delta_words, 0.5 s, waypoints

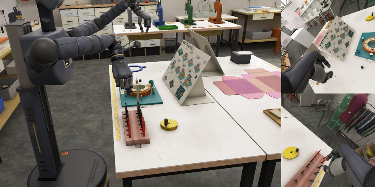R -64 429 975, 9 100 1, 30 -2 -96, 8, tips 15 30 125, 16 63 126, 7 44 75, -10 40 66, -22 39 60. L 17 309 1698, 0 100 0, -89 0 46, 5, tips 16 -32 124, 16 -61 125, 6 -44 74, -9 -40 65, -21 -39 59. Base. Camera 629, -1 41 91, 100 3 0

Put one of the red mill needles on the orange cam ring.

R down 75 near 94 tipnear 2 cw 15 tipleft 5t500501500i500500500m500500500r500500500l500500500 L right 1 down 2 tipaway 0 close 1t500500500i500500499m500500500r500500500l501500500 B500500500
